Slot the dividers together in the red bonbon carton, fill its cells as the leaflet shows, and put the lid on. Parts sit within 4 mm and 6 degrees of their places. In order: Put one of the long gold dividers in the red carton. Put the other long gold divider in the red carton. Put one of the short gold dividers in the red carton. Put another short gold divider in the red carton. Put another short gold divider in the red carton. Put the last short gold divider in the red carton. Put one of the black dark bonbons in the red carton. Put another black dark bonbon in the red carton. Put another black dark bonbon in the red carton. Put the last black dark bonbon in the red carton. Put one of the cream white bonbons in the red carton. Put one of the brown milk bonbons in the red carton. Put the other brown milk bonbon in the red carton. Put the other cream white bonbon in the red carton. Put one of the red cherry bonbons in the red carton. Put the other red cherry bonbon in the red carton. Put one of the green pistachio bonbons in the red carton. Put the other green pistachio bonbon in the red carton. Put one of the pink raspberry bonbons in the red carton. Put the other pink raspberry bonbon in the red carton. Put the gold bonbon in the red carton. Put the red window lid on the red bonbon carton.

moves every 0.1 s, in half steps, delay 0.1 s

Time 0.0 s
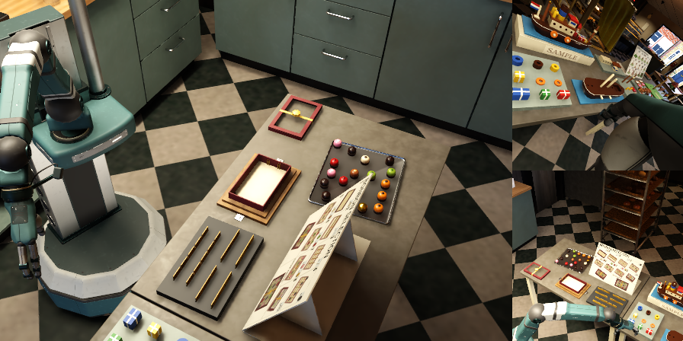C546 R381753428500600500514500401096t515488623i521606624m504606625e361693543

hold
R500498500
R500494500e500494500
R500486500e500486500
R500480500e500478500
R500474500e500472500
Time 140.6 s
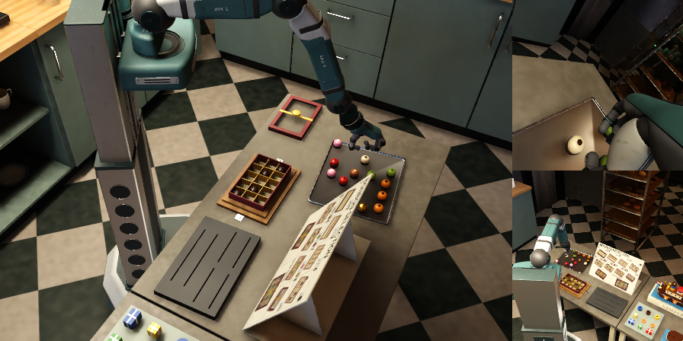C546 R596793556499600500600501495019t516523607i517571608m506544574e525662555

R504516504
hold
hold
hold
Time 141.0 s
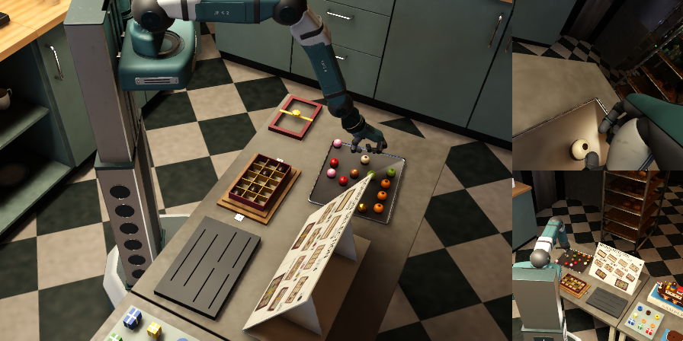C546 R597797556500600500600500495019t516523607i517571608m506544574e525667556

R500518502
R500534504
R500540502
R500534500
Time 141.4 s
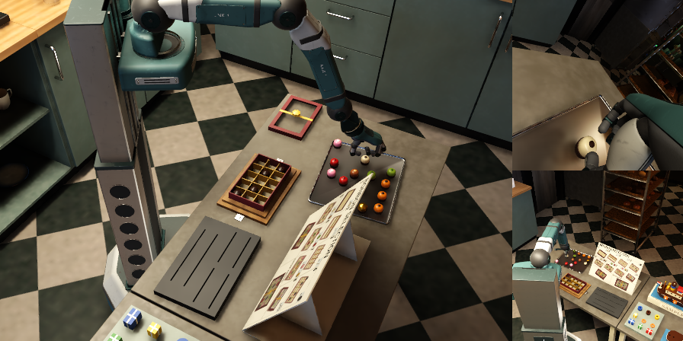C546 R597801557500600500600500495019t516523607i517571608m506544574e526670556

R498520500
hold
hold
R500500500t501506500i501494500
Rt501505500i500499499
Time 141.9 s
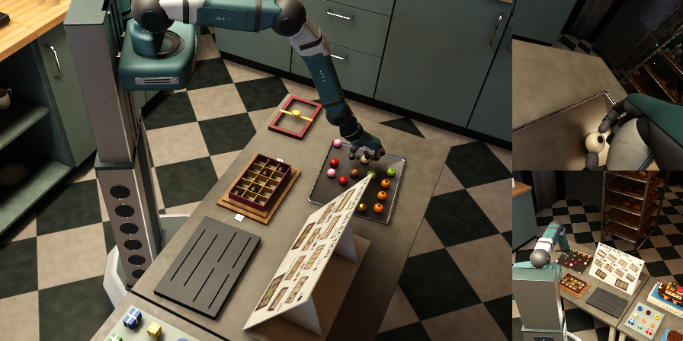C546 R597805557500600500600500495019t516523607i517571608m506544574e526675556

Rt500503499i500497499m500500498
Rt500507500i500495500m499500500
Ri500496501m500500501
R500500502t500499500i500500501m500500501
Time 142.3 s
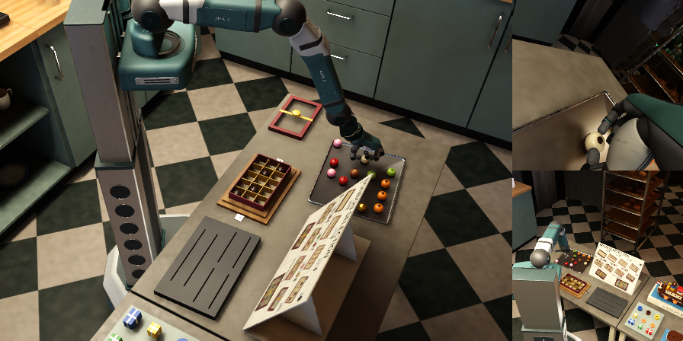C546 R597805557500600500600500495012t517528606i517567607m506544573e526675556

Ri500498498m500500499
Rm500500497
Rt501502499i501496499m500500497
Rm500500497
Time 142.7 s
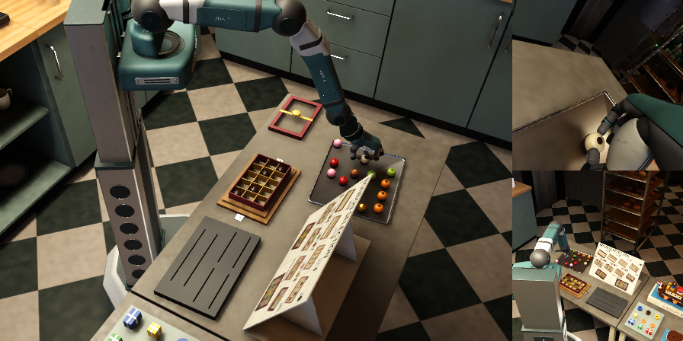C546 R597805557500600500600500495012t517528606i517566608m506544573e526675556

Rm500500497
Rt500503499i500497499m500500497
R500498500m500500497
R500484500
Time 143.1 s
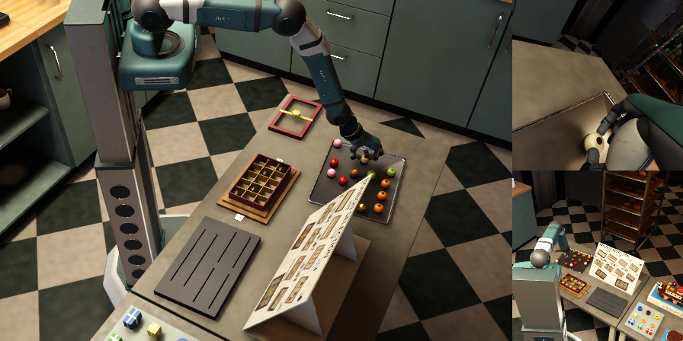C546 R597805557500600500600500495011t517528606i518565608m506544569e526675556

R500464500m500500498
R494438499
R482424498
R448442495
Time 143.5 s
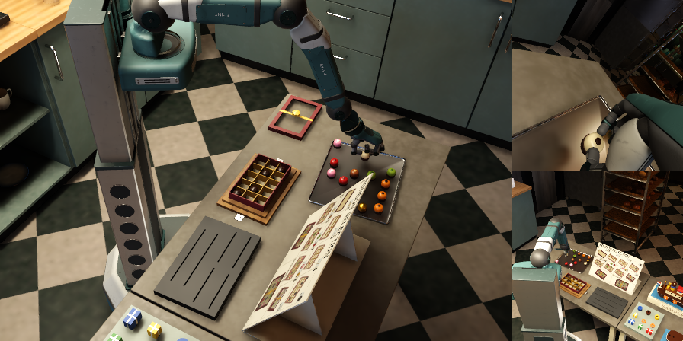C546 R596797557500600500600500495011t517528606i517565608m506544566e525667556

R414470494500502500500
R398490493
R394496492500504502500
R392500492
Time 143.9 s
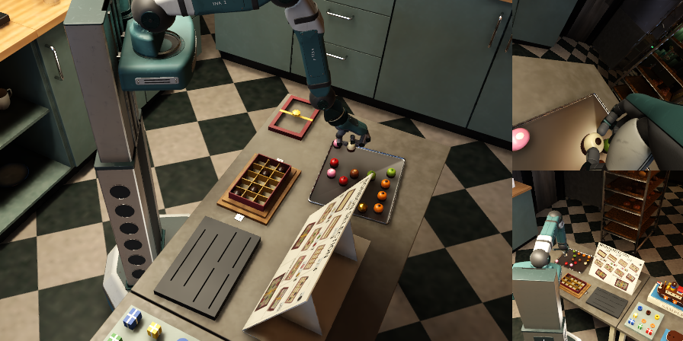C546 R581789556501600500600499494011t517528606i517565608m506544566e523653555

R392500490500504502500
R394500490500504500500
R394500490500504500500
R394498490500506502500
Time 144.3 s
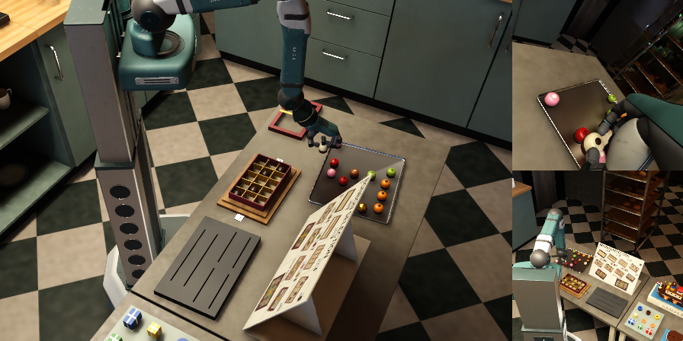C546 R558789554501600500600499491011t517528606i517565608m506544566e522648553

R394498492500506502500
R394500492500506502500
R394500492500506502500
R396502490500508500500
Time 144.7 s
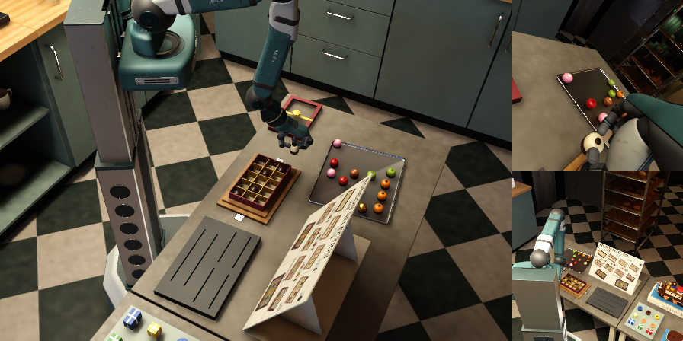C546 R535788552500600500599500487011t517528606i517565608m506544566e521649550

R400504491500508500500
R422510493500508500500
R450516497
R476520498500502502500
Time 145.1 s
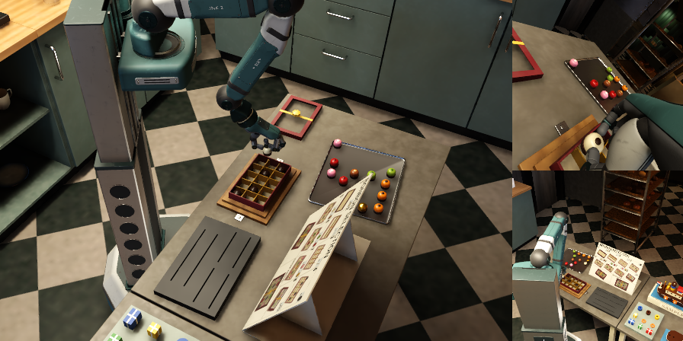C546 R516788550501600500598499482011t517528606i517565608m506544566e523656545

R492524497
R498528498
R500526500
R502522502
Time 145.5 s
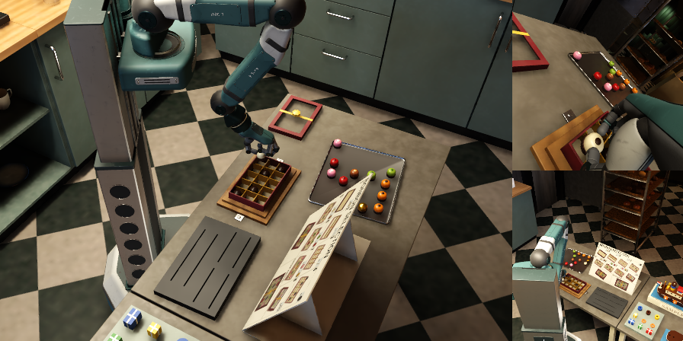C546 R512794550500600500598500481011t517528606i517565608m506544566e523663544

R504516504500498500500
R502508504
hold
R500500500
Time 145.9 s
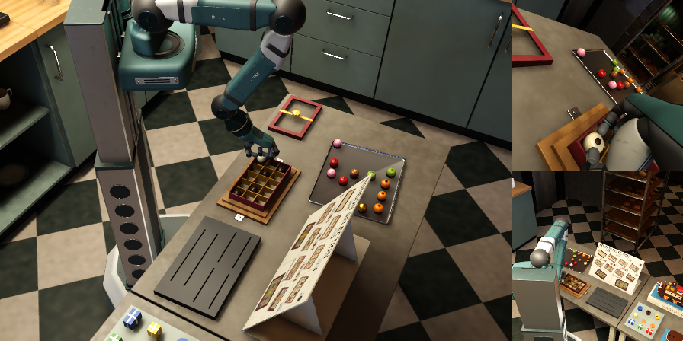C546 R512798550500600500598500482011t517528606i517565608m506544566e524667544

hold
Rt500502499
Rt500501500i500499500
Rt500499500i500501500
Rt500496501i500503500
Rt499495500i499505500
Rm500500502
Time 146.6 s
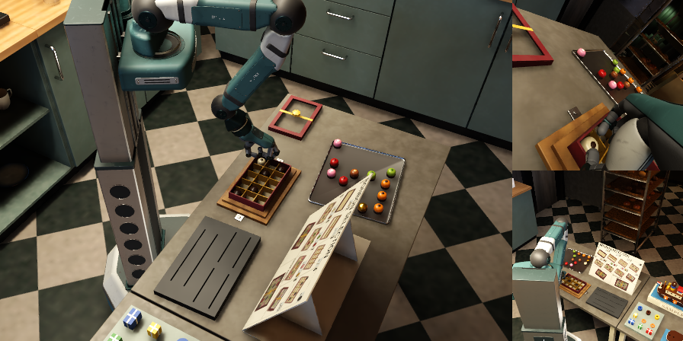C546 R512798550500600500598500482014t517526607i517567608m506544566e524667544

Rm500500505
Rm500500506
R500498500m500500505
R500484500m500500503
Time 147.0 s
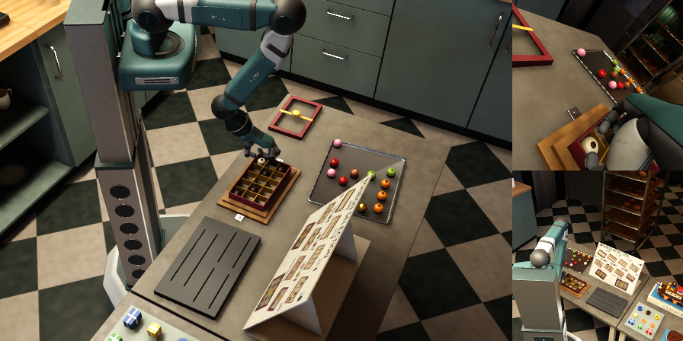C546 R512798550500600500598500482018t516523607i517570608m506544571e524667544

R506470499m500500502
R531466489500502500500
R562470478500504500500
R585482468500504500500
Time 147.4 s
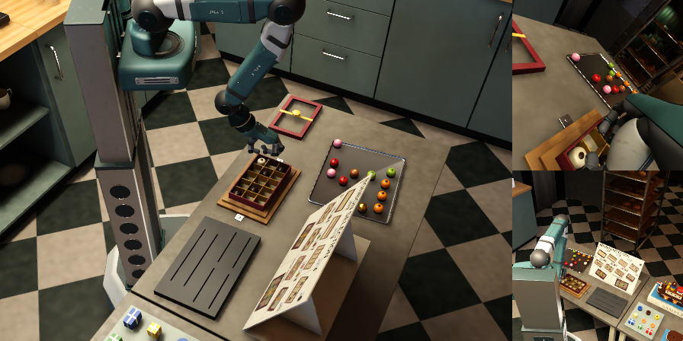C546 R515793550500600500598500481018t516523607i517570608m506543574e523660544

R596494465500504500500
R600500465500504500500
R600500463500504500500
R600500463
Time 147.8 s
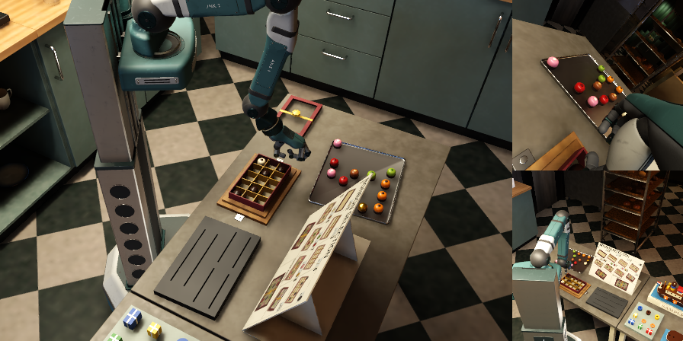C546 R537791542500600500597500478018t516523607i517570608m506544574e521651542

R600500463500502498500
R600500465500502498500
R600500465500502500500
R600500463500502500500
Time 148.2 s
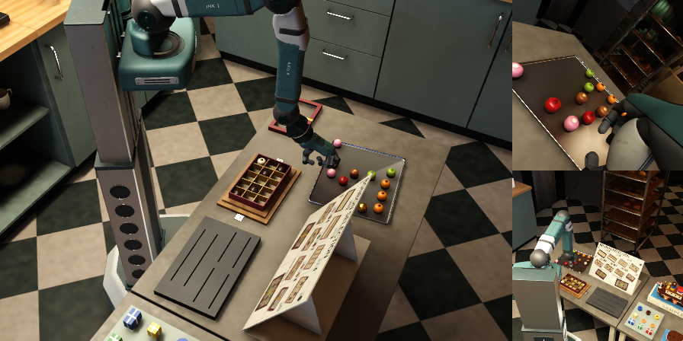C546 R556791535500600500597500476018t516523607i517570608m506544574e520650540

R600502463
R598504465500502498500
R590508466
R556522477
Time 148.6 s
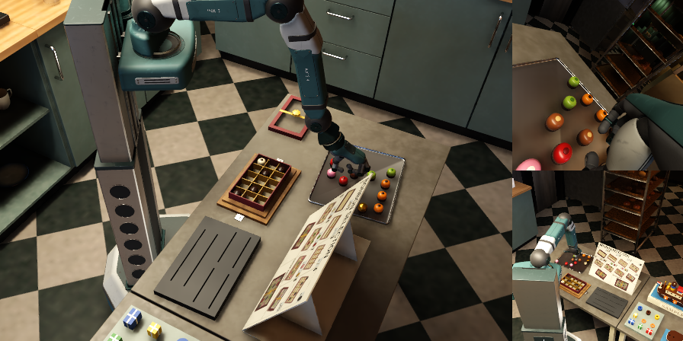C546 R581792527500600500597500474019t516523607i517570608m506544574e521656539

R523532490
R504524498
hold
hold
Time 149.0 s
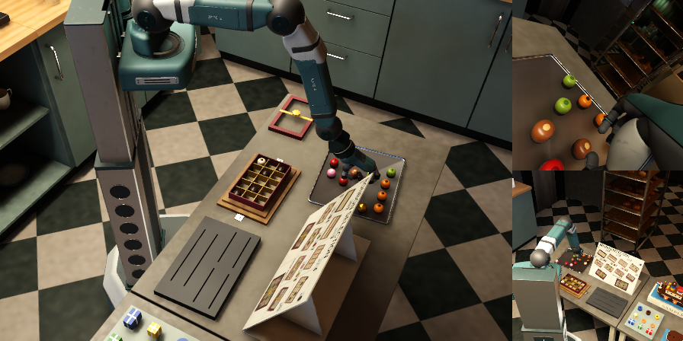C546 R586797525500600500597500474019t516523607i517570608m506544574e522663538

R500500500500500500500
hold
hold
R502516498
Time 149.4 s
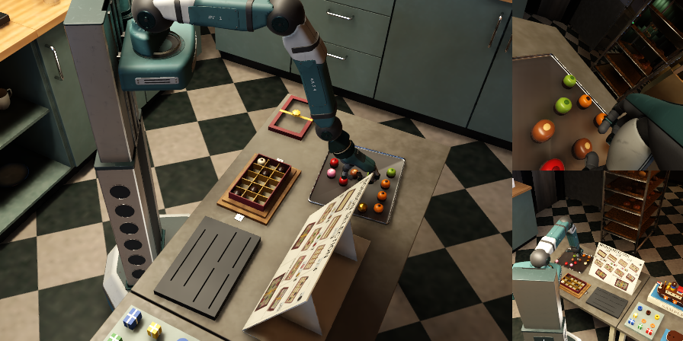C546 R586797525500600500597500474019t516523607i517570608m506544574e522664538

R504532498
R504538498
R502534500
R500522500
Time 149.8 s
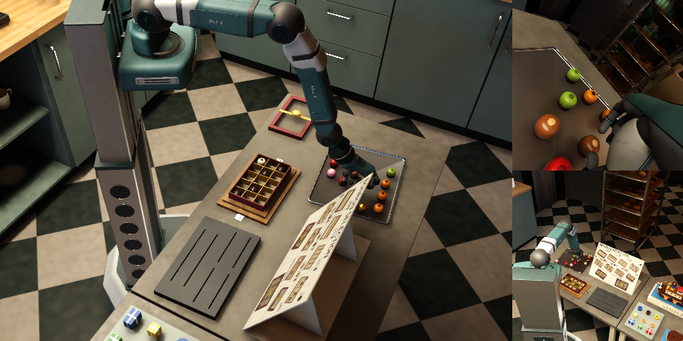C546 R587803525500600500597500474019t516523607i517570608m506544574e523669538

hold
hold
hold
Rt501511500i501490500
R500498502t501503499i501497499
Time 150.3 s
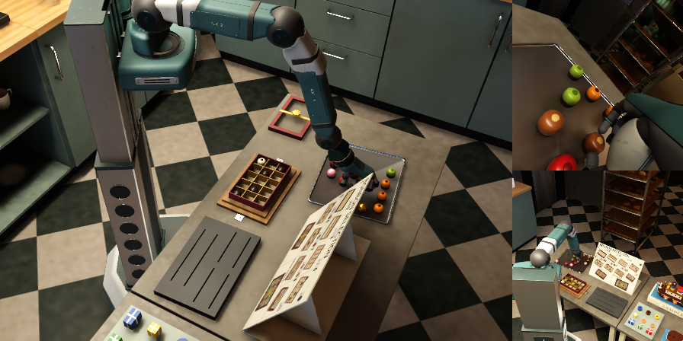C546 R587805525500600500597500474018t516523607i517570608m506544574e523672538

Rt501503500i501496500
Rt500497499i500498499
Rt500500499i500496499m500500498
Rm500500497
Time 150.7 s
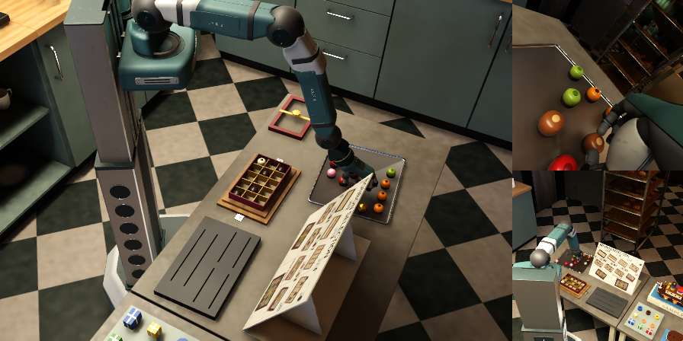C546 R587805525500600500597500474013t517526606i518565608m506544574e523672538

Rt500502499m500500497
Ri500497499m500500497
Rt500502500m500500497
Rm500500497
